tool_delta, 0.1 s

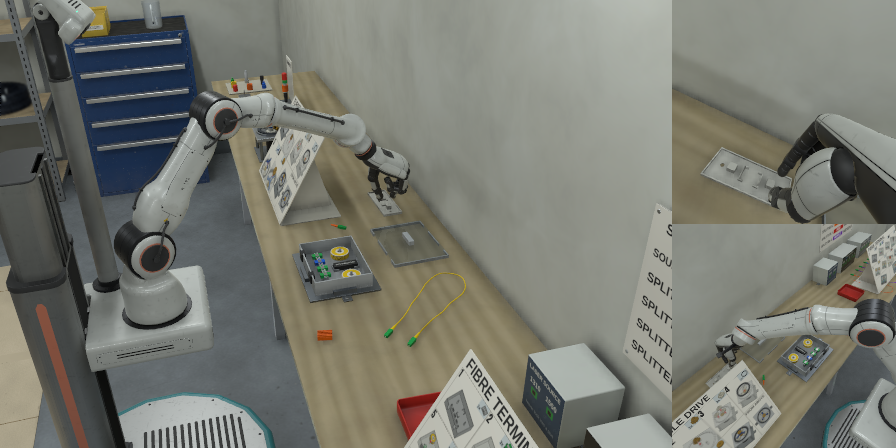R 125 891 1798, -5 98 21, 98 0 21, 7, tips 21 46 177, 22 87 178, 9 62 106, -14 57 94, -30 55 84. Base. Camera 952, -2 48 88, 100 4 0

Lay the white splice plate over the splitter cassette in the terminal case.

R502506512501500498499t500501500i500500500m500499500r500500500l500500500 B500500500
